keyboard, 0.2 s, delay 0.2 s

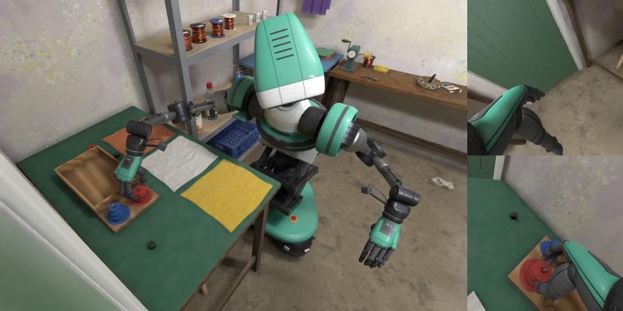R -348 652 524, -1 100 0, -42 -1 -91, 39, tips 15 19 124, 24 73 126, 6 72 125, -10 43 56, -22 42 51. L 464 804 383, 0 100 0, 59 0 81, 96, tips 15 12 123, 21 -106 124, 4 -106 125, -13 -107 122, -28 -104 102. Base. Camera 1488, -1 68 73, 100 1 0

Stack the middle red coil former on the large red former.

R> f3 w1 x15 thumb 1 -1 0 middle 0 1 0
